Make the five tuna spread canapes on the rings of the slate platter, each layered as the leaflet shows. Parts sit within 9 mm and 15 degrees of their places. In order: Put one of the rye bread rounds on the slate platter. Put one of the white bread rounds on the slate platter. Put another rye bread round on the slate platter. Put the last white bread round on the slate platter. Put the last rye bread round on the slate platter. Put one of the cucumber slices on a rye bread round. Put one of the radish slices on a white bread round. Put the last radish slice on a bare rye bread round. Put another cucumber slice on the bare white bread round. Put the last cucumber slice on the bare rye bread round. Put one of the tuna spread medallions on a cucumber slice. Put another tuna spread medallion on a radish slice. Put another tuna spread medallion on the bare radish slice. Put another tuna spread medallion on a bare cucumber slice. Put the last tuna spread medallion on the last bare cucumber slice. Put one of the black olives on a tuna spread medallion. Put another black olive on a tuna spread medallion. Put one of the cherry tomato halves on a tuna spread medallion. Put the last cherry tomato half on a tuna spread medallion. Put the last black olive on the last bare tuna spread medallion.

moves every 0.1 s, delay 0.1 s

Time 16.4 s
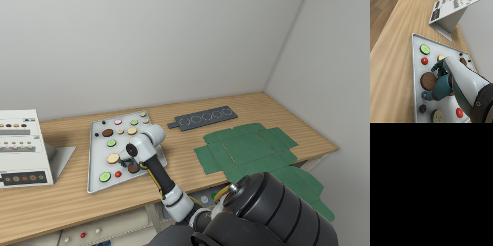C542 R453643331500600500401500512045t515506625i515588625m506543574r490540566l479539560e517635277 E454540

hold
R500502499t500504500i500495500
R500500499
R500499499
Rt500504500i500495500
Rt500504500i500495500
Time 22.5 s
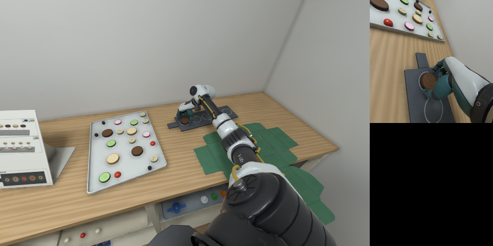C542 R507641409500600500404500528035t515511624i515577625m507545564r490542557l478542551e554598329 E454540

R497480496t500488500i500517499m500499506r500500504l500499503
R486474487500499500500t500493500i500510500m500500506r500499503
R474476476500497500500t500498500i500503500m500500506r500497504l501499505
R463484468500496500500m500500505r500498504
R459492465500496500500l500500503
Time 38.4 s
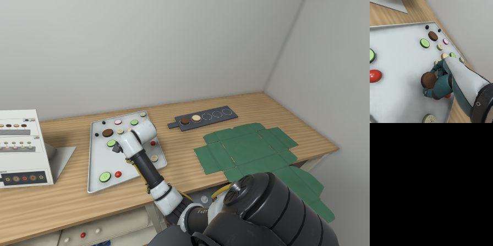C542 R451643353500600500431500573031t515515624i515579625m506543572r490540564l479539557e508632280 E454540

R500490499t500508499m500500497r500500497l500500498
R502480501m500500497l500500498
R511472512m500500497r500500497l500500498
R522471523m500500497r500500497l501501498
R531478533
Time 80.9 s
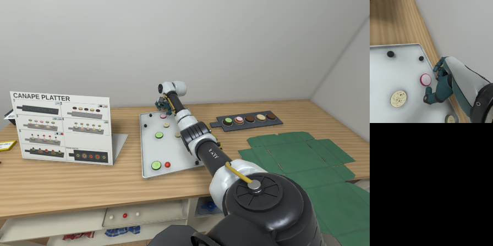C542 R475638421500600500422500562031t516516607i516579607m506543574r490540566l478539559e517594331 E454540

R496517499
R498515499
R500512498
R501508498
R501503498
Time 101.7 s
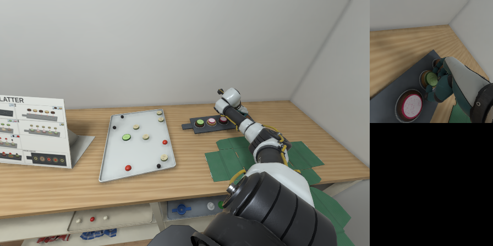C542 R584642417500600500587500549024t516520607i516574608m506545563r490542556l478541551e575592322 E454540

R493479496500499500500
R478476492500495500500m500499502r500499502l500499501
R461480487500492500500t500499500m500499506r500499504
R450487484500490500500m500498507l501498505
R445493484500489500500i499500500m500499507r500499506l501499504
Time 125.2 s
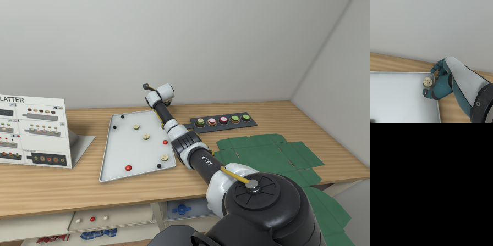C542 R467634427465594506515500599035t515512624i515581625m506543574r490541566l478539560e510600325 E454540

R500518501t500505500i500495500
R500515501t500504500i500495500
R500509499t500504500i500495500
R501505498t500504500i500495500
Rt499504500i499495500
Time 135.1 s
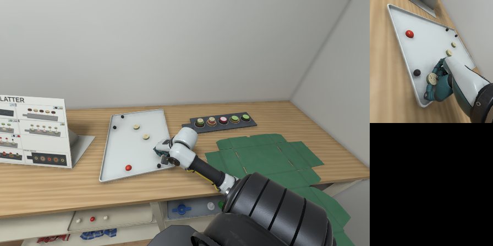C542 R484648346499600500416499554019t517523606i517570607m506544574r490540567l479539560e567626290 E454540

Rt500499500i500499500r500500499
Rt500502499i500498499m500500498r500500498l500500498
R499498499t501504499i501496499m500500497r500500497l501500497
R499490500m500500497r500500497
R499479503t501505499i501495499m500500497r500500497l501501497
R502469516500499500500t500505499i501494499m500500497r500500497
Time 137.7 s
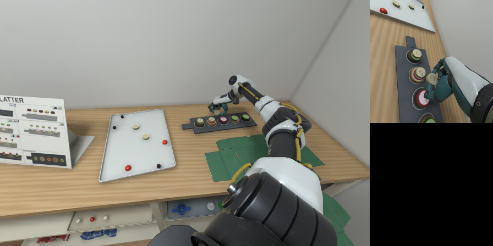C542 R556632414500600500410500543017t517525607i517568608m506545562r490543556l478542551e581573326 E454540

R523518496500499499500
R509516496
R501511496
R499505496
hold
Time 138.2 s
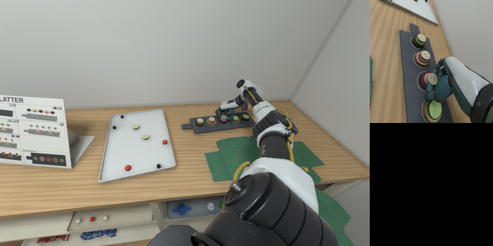C542 R565640413500600500409500542017t517525607i517568608m506545562r490543556l478542551e576578328 E454540

hold
R499498497500500500500t500502499i501497499
R499499497t500499500i500499500
Rt500498500i500502500
R499497496t499495500i499504500
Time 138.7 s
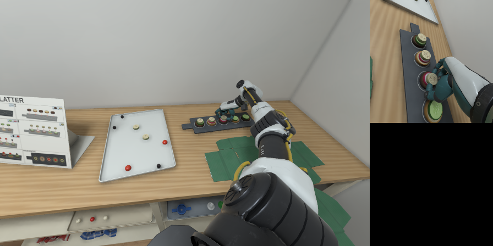C542 R565640414500600500409500542018t517523607i517568608m506545562r490543556l478542551e575579328 E454540

R498489496t498490502i498512501m500499503r500499502l500499501
R494479498t498489504i498514503m500499507r500500504l500499503
R479474502500498500500t499494502i499508502m500498507r500499504l500499503
R462475505500497500500m500499507r500499503l501498505
R449483507500497500500i500499500m500500505r500497504l500500503
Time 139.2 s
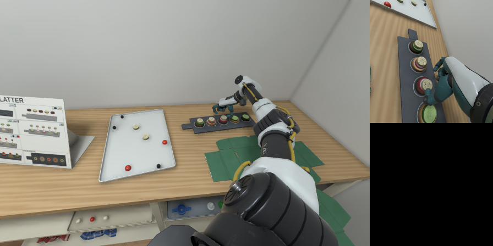C542 R560633415500600500408500540035t515513610i515582610m506543569r490542560l478541554e576577328 E454540

R444492507500498500500m500501504r500498504l500501503
R441497506l500500502
R441498504501499500500r500500502l500500502
R442498502501500500500r500500502
R442498500500502500500l501500501
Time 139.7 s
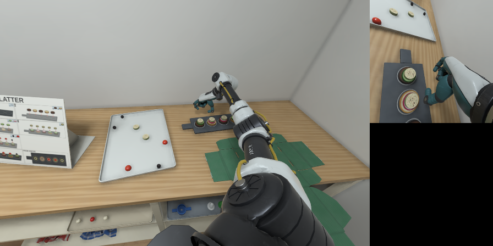C542 R528631419500600500407500538034t515513609i515581610m506544574r490540565l478540558e559587332 E454540

R444497498500503500500
R442498496501504500500
R443498493501505500500l500499501
R444498491500507500500
R444498489500508500500
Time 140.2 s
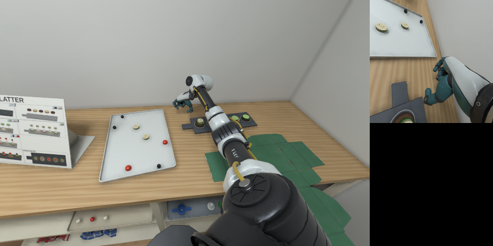C542 R501630417500600500410500544034t515513609i515581610m506544574r490540566l479539560e545594332 E454540

R444498487500509500500
R444498484501510500500
R445498482501511500500
R446498480500512500500
R447498479500513500500
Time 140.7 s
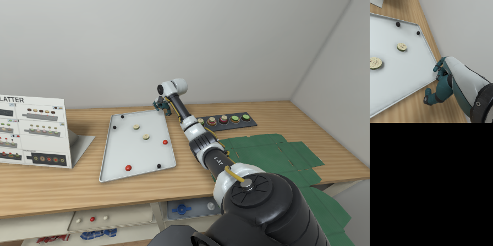C542 R469630409500600500421500562034t515513609i515581610m506544574r490540566l478539560e521604326 E454540

R447499477501514500500
R449501475501515500500
R452506474500515500500
R457512475500515500500
R470516482500511500500
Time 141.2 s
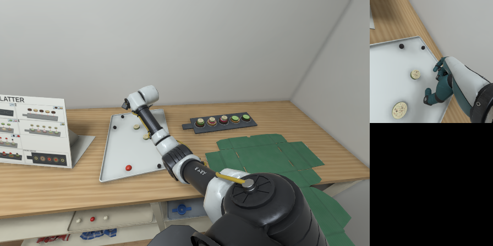C542 R446633397500600500439500579034t515513609i515581610m506544574r490540566l478539560e503608316 E454540

R484516489501506500500
R495510495
R499503498
hold
hold
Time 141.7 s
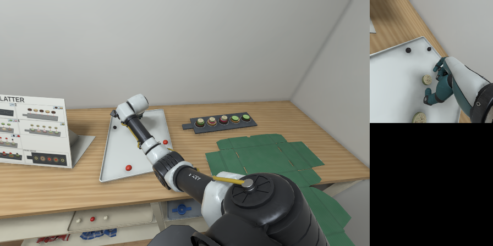C542 R439639394500600500445499584034t515513609i515581610m506544574r490540566l478539560e496610309 E454540

hold
hold
R501498499
R502498500
hold
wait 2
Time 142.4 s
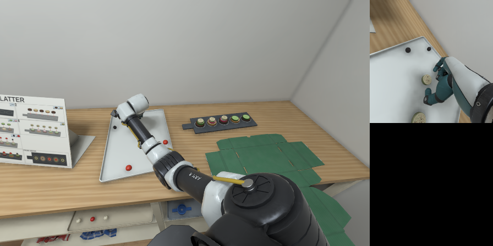C542 R440639394500600500445499584034t515513609i515581610m506544574r490540566l478539560e497610310 E454540

R499507500t501506497i501495497
R498516501
R498519501i501495498
R499516501t501505499i501495500
R499511500500500500500i501495500
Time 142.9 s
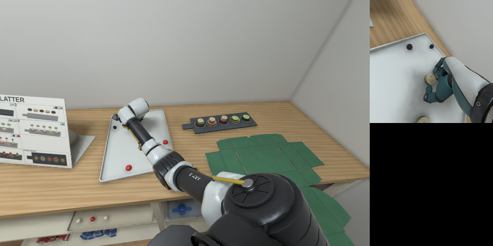C542 R439646395500600500445500584025t516519606i516575608m506544574r490540566l478539560e497610309 E454540

R500506499i500495500
Rt500502500i500495500
Ri500495500
Rt500501500i501496500
R500499498i500499500l501500499
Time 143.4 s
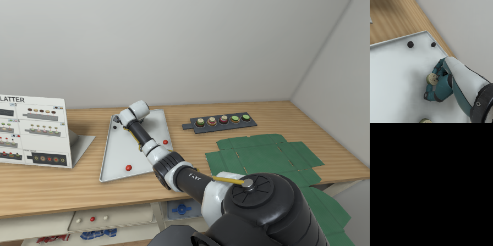C542 R439648395500600500445500584019t517522606i517568607m506544574r490540566l478539560e496610309 E454540

Rt500503499i500498499m500500498r500501498l501500498
Rt500505499i500496499m500500497r500500497l501500497
Rt500504499m500500497r500500497
R500497499t501505499i501494499m500500497r500500497l501500497
R500489499m500500497r500500497
R503479500500501500500m500500497r500500497l500500498
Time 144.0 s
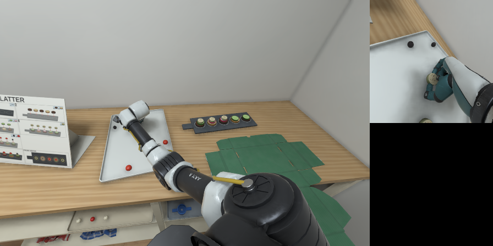C542 R439647395500600500445500584017t517524606i517568608m506544570r490540562l479539556e496610309 E454540

R513467505500504500500i501494498m500500497r500500497l500500498
R525462511500508500500
R537466517500512500500t499505498m500500497r500501497l500501498
R545475519500515500500
R550485520500516499500m500500497l500501498
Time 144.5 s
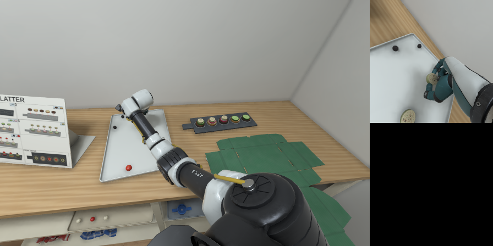C542 R451633401499600500457500590017t517525606i517568608m506544566r490540558l479540553e503609315 E454540

R551491520500517499500
R552496518500517500500m500501498r499501499l500501499
R553497516500517500500
R554498515500518500500
R553498514500518500500r500502499
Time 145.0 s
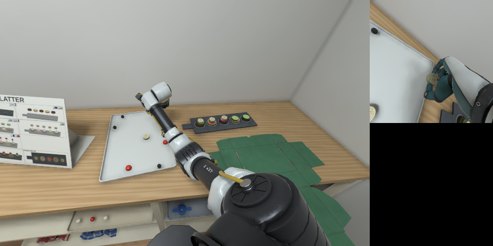C542 R477630412500600500486500599017t517525606i517568608m506545563r490541557l478541551e518609321 E454540

R555498512500517499500
R555498510500517499500
R555498509500518500500
R555498507500518500500
R556497505500518499500
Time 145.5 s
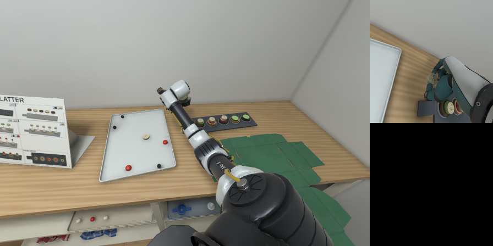C542 R503630418499600500515500599017t517525606i517568608m506545563r490543556l478541551e532608324 E454540

R556498503500517499500
R556498502501517500500
R556498501501517500500
R557497499500518499500
R556497497499518499500
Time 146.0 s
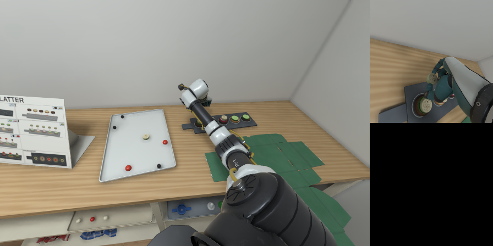C542 R532630421500600501546500589017t517525606i517568608m506545563r490543556l478541551e551603326 E454540

R556498495500518500500
R556498493500517500500
R556497492500517500500
R555498491500517500500
R553504489500516500500
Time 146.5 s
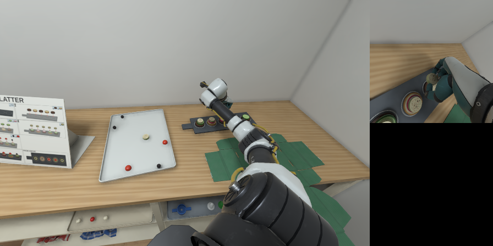C542 R565630419500600500574500568017t517525606i517568608m506545563r490543556l478541551e573590324 E454540

R549510489500515499500
R535515491500511499500
R520518493500506500500
R508517495
R501511497
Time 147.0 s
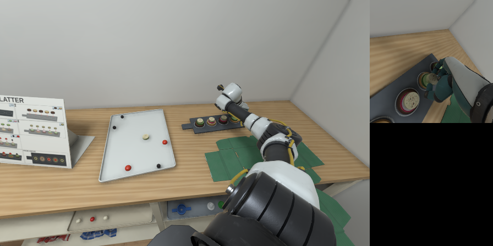C542 R583637416500600500585500552017t517525606i517568608m506545563r490543556l478541551e580586322 E454540

R499505498
hold
hold
hold
Rt500503499i501495498
R500499498t500501500i500499500
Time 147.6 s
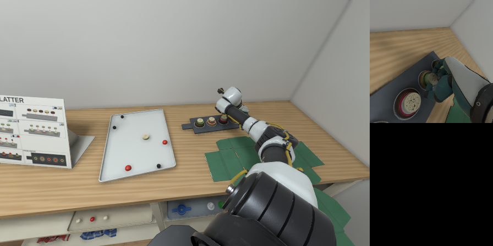C542 R584640416500600500585500552017t517525606i517568608m506545563r490543556l478541551e579588322 E454540

Rt500499500i500501500
R499497498t499496500i499504500
R499489498t499494501i499506500m500500501
R496480498t497488504i498513503m500499505r500499502l500499504
R481475499500499500500t499492503i499509503m500498507r500498506l500499503
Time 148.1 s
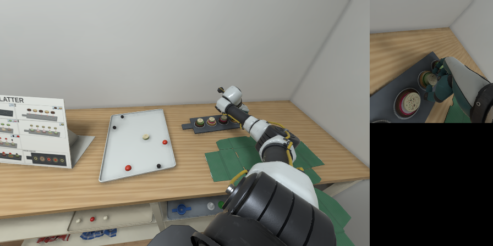C542 R583638416500600500585500552024t516520607i516573608m506545563r490543556l478541551e579588322 E454540

R465476500500498500500m500498508r500499504l501498504
R451484500500496500500m500500506r500497504l501499504
R446492499500496500500i500499499m500501504r500498504l501499504
R443497498500496500500m500501503l500500504
R443498497500496500500l500500502
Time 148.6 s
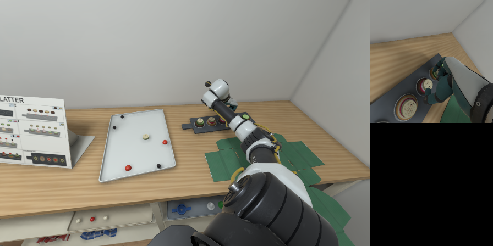C542 R562630416500600500583500556034t515513610i516580610m506543573r490539563l479539558e570594325 E454540

R444499495500495500500r500501502
R444499493500495500500
R445499491500495500500
R445498489500496500500
R446498487500496500500
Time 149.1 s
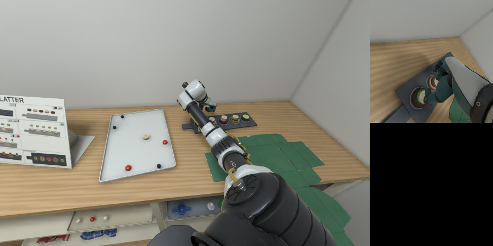C542 R530630413500600500577500564034t515513610i515580610m506544574r490540566l479539559e541607325 E454540

R446498485500495500500
R447499483500495500500
R447498482500495500500
R449498480500496500500
R449498478500496500500
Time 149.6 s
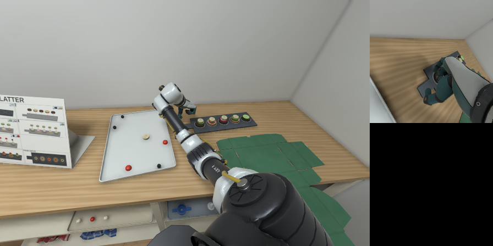C542 R503630404500600500571500570034t515513610i515580610m506544574r490540566l479539559e520612319 E454540

R449499476500495501500
R450499475500495501500
R452498473500496500500
R453498472500496500500
R453500470500495500500
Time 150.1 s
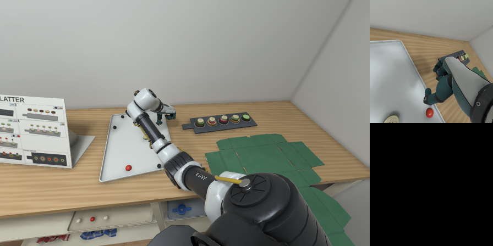C542 R477630391500600500566500575034t515513610i515580610m506544574r490540566l479539559e501613309 E454540

R454501469500495500500
R458506469500496500500
R463512471500497500500
R475517479
R486516488500499501500
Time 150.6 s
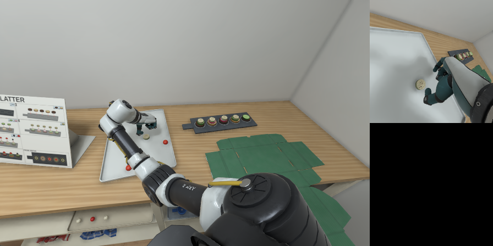C542 R457635376501600500561499579034t515513610i515580610m506544574r490540566l479539559e489614297 E454540

R495510495500499501500
hold
hold
hold
R501507500t501505497i501495498
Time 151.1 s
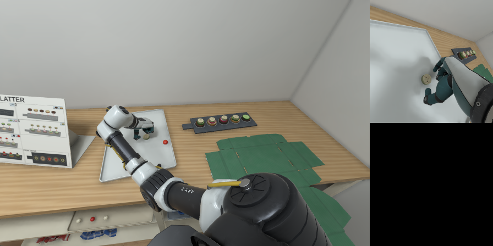C542 R456638375500600500560500580034t515513610i515580610m506544574r490540566l479539559e489615295 E454540

R502516501
R502519501
R502516501t500503499i500495499
R501511500t501505499i501495499
R501506499i501495500
